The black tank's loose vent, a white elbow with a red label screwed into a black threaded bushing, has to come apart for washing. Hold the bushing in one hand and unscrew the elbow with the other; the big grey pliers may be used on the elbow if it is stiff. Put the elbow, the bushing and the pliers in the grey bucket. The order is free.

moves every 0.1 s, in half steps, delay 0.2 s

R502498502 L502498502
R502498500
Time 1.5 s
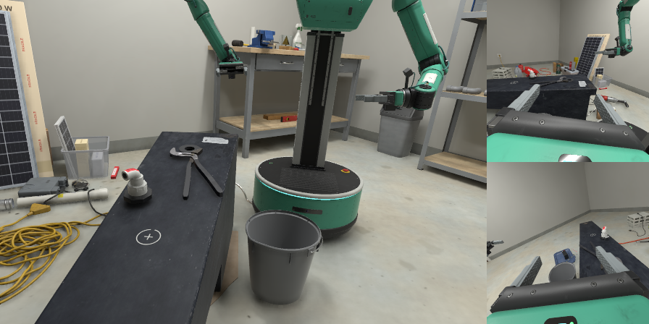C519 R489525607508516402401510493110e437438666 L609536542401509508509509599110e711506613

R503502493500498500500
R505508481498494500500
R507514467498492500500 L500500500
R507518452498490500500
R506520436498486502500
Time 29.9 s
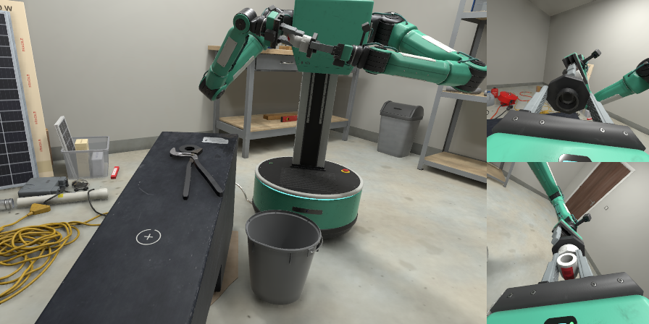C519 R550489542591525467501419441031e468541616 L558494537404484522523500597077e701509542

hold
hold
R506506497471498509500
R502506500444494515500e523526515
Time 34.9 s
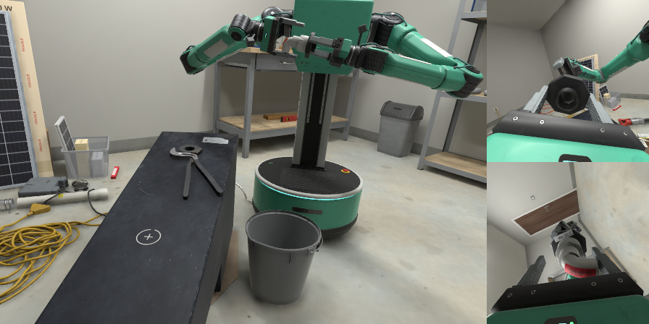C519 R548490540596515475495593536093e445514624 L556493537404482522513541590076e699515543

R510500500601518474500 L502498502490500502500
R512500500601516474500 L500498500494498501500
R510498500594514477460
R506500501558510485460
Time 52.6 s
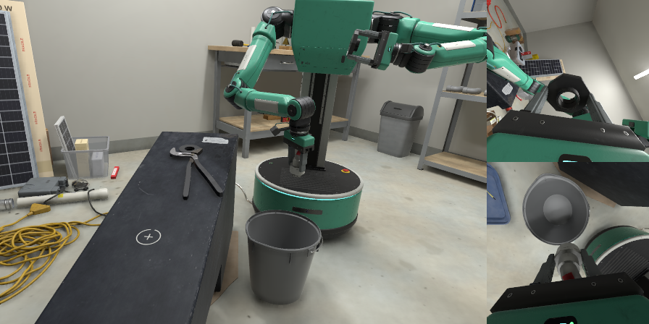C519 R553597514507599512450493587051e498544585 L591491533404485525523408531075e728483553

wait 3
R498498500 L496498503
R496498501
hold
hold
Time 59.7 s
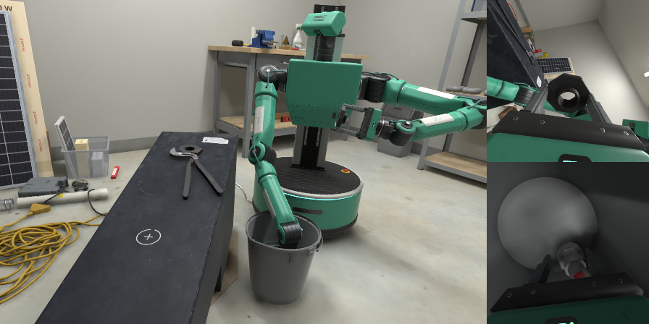C519 R553709512503598520472482594066e527608577 L590553533404485525523408531075e728545553

R500486502e504488497 L498488500e498490498
R500474500e506472497 L498474502e498476498
R500460500e506460497 L498460502e498464498
R500452502e500458500 L500452502e500458500
R500442502e490458504 L500442502e500452500
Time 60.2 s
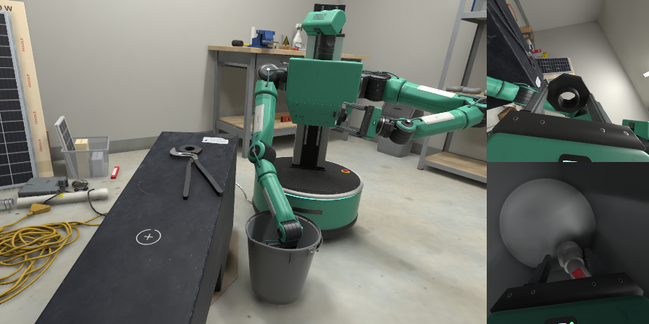C519 R553707512503598520472482594066e527605577 L590550533404485525523408531075e728542553

R500446500e496458501 L498446502e500454498
R500454500e504456497 L498454502e498458498
R500458502e506456497 L498458502e498460498
R500456502e504456497 L500456502e498460498
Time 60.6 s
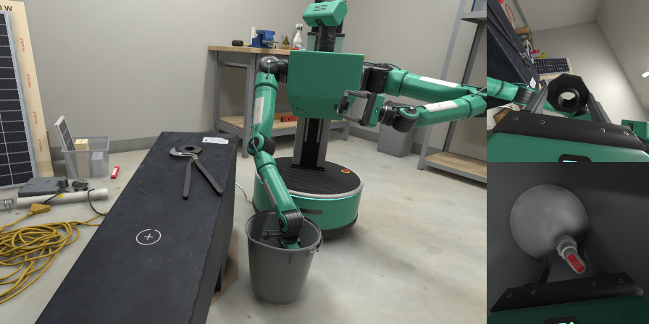C519 R553696512503598520472482594066e525597578 L590539533404485525523408531075e728532553

R498458502e506456497 L498458502e498460498
R500458500e508454497 L498460500e498460498
R500454500e504456497 L498456500e498458498
R500454502e504456497 L498456502e498458498
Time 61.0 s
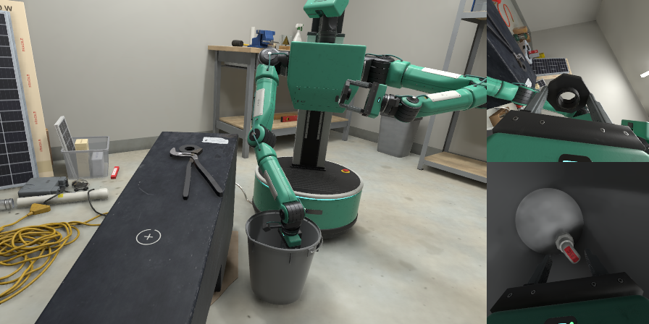C519 R553687512503598520472482594066e525588578 L590531533404485525523408531075e728524553

R498456502e506454497 L499456504e498458498
R500454502e506454497 L498454502e498458498
R500454500e505454495 L500454502e498458498
R500460502e509454494 L500460502e498460498
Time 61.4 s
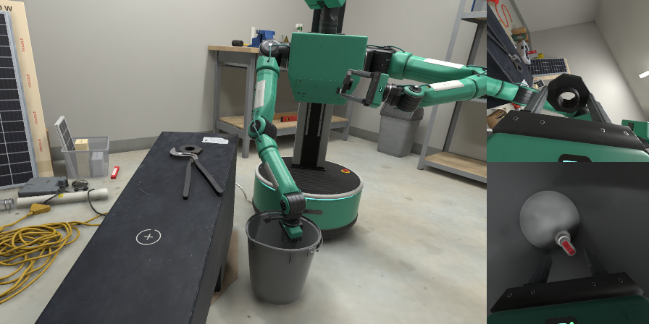C519 R553678512503598520472482594066e525579578 L590522533404485525523408531075e728514553

R500470500e519452491 L498470502e498464498
R500482500e517468491 L498482502e495478497
hold
R498498502
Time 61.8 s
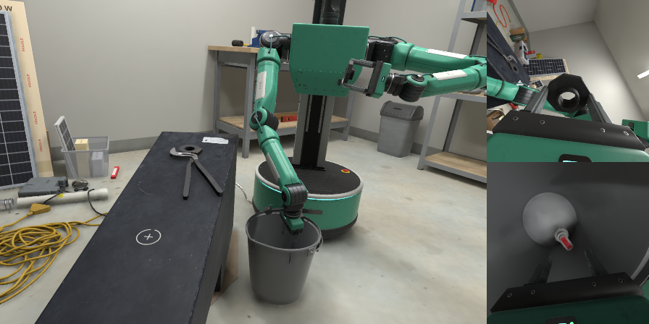C519 R553670512503598520472481594066e527569578 L590514533404485525523408531075e728506553

hold
hold
hold
R498472502
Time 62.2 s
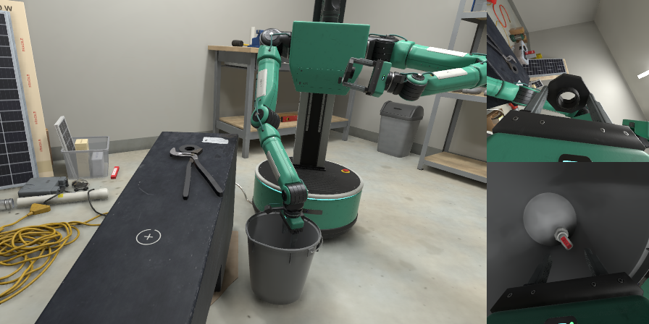C519 R553670512503598520472482594066e527568577 L590513533404485525523408531075e728505553

R498444500
R498416500
R502396502500500498530
R500384502499498496500
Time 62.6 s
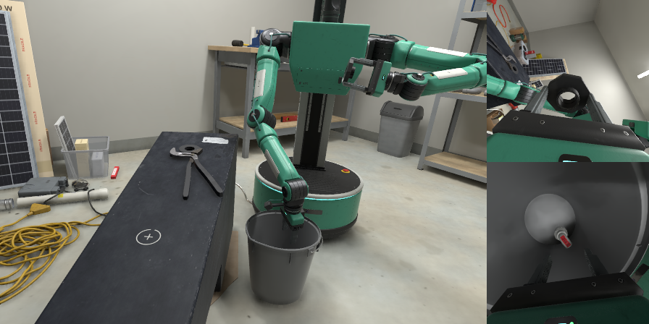C519 R553664512503598520472482594066e522569580 L590513533404485525523408531075e728505553

R500378502497498494500
R502378500493496491500e450494514
R504378501490494485500e452496518
R505378507484492478500
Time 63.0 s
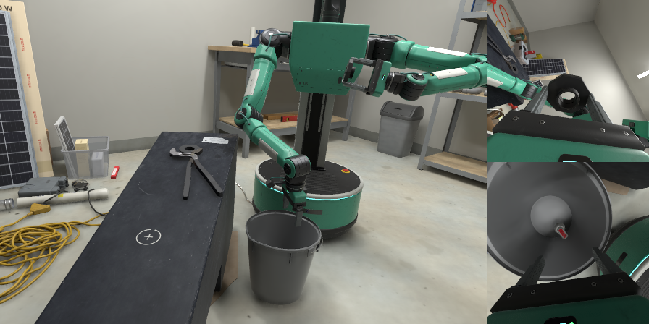C519 R553641512505598518471484594096e508569583 L590513533404485525523408531075e728505553

R508378515480490473500
R512380522475488468500
R515382528472486464500
R515382530471486460500
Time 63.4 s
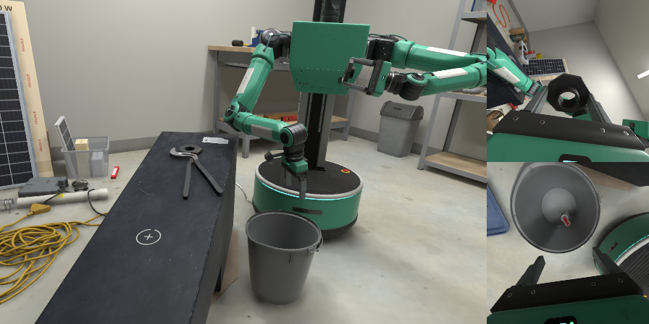C519 R555616513518598507465500594096e497569589 L590513533404485525523408531075e728505553

R515380532469486460500e462508553
R513378532469486460500
R513376534469486460500
R513376532469484460500
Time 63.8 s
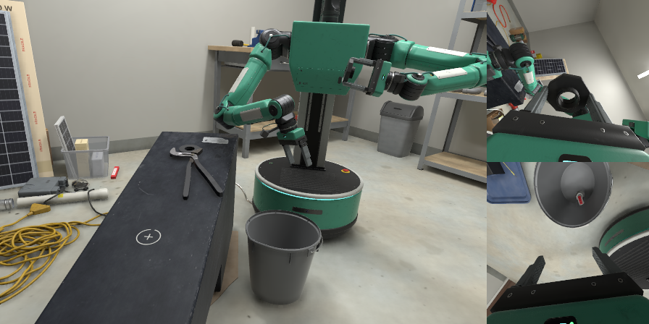C519 R558591519543590489460530586096e486570600 L590513533404485525523408531075e728505553

R515376534469484460500
R513374534469486460500
R513372534469486460500e500512528
R512372535469486460500e509514521
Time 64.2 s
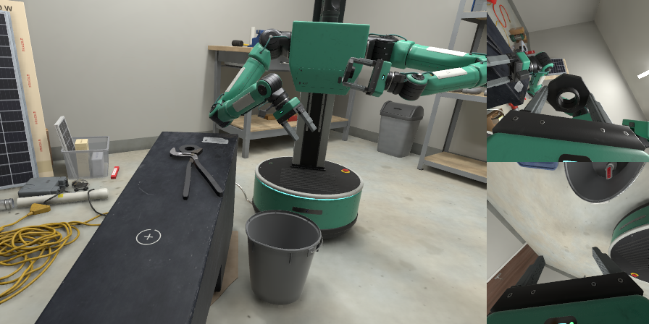C519 R561566526567571477463558572096e480570609 L590513533404485525523408531075e728505553

R514374536469484460500e514516514
R519374533469486460500e522516501
R531376528470486464500e536514482
R549388515475490470500e548510458
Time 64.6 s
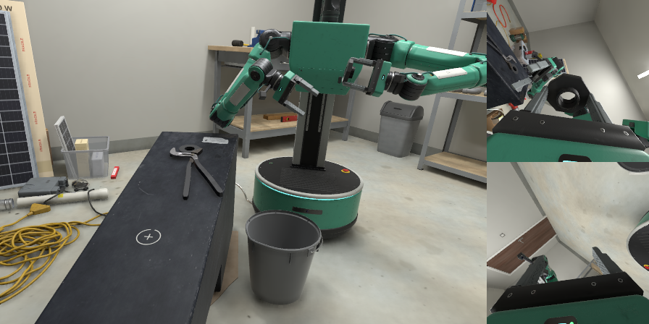C519 R563539534585544472476581553096e481572613 L590513533404485525523408531075e728505553

R563406502482492476500e554504441
R560436495490494485500e548500444
R545460493495498493500
R526480496
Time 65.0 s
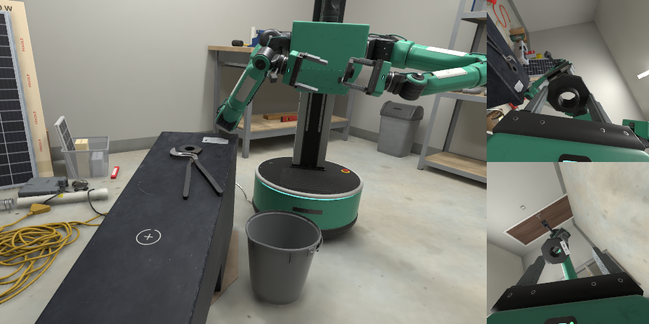C519 R573517537594520474491593537096e489574606 L590513533404485525523408531075e728505553

R508492501500500498500
hold
hold
R514500498502498500496
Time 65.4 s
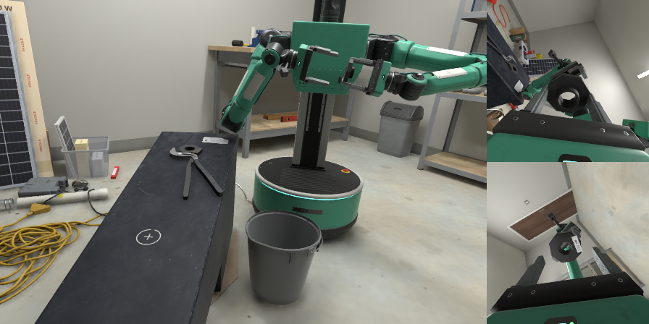C519 R579512536595516474493594535096e494574600 L590513533404485525523408531075e728505553

R531500493504498499500
R539500490506498499500
R539500492506496499500
R537500492506496499500
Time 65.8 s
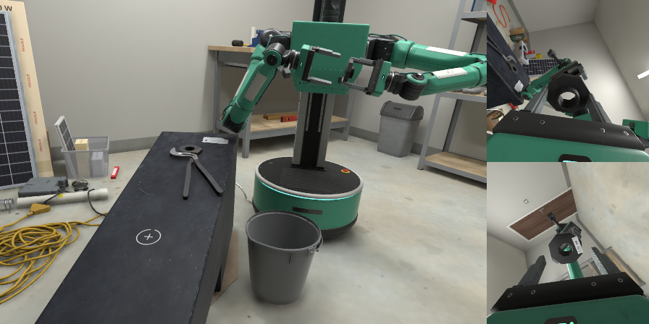C519 R582512535596516475493593536092e496574598 L590513533404485525523408531075e728505553

R531500493504498499500
R519500495
hold
hold
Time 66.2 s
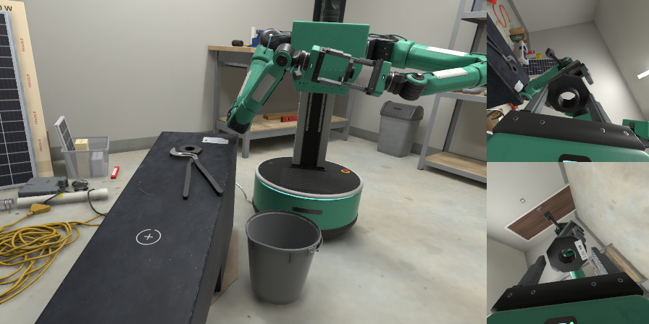C519 R590512532596517478493592540092e501573593 L590513533404485525523408531075e728505553

R498498502500500500460
R498498502500500500460
R498498502500500500460
R499498504500500500490
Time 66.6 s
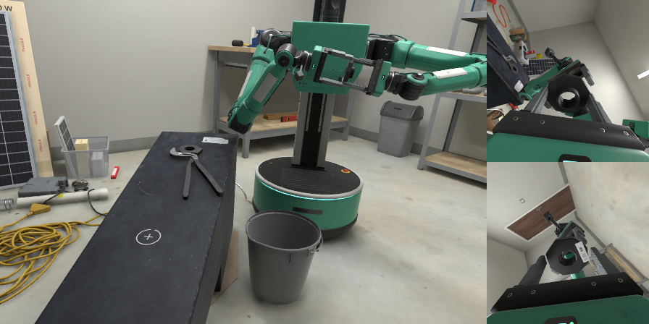C519 R591512532596517478493591540079e501573593 L590513533404485525523408531075e728505553

R499498504500500500490
R498498502500500500490
hold
hold
hold
hold
L500498500500500500517
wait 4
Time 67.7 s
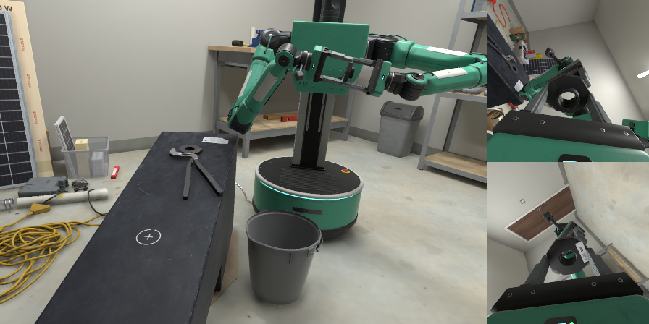C519 R591512532596517478493591540074e501573593 L590513533405485526523408531075e727505553

hold
L510500500
L532504495
R490502502496496501500 L555506489
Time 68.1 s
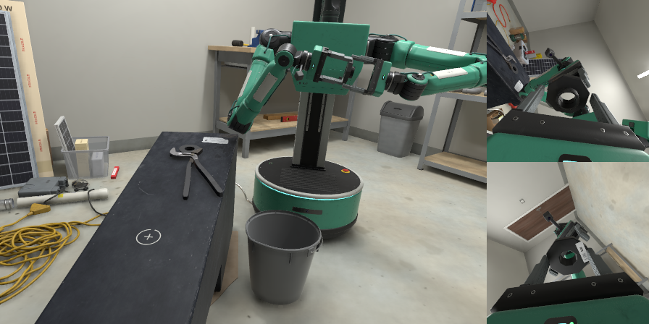C519 R591512532596517478493591540074e501573593 L590513533404485525523408531092e728505553

R472506502491492506500 L573504487
R459520496482484513500 L585500487
R455540487468472525500e464476487 L590496490
R456556479457462533500e466468475 L592490492
